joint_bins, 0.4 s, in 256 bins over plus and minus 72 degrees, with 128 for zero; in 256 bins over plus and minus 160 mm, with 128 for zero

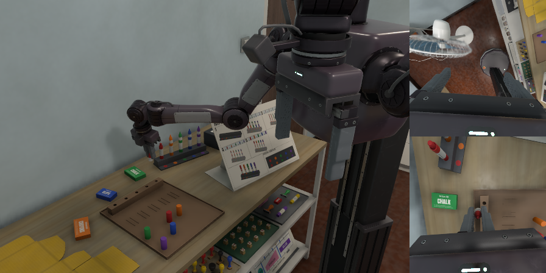R joints 19 22 22 65 6 -97 111, 455 -549 951, -18 -12 -98, -56 83 0, 14. L joints -2 144 19 105 -84 55 119, 397 345 1416, 0 0 -100, 0 -100 0, 110. Torso joints 923. Base. Camera 670 701 1647, -30 -84 -44, -94 34 -1

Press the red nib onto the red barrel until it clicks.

133 143 145 110 123 134 112 0 128 128 128 128 128 128 128 255 128 128 128 128
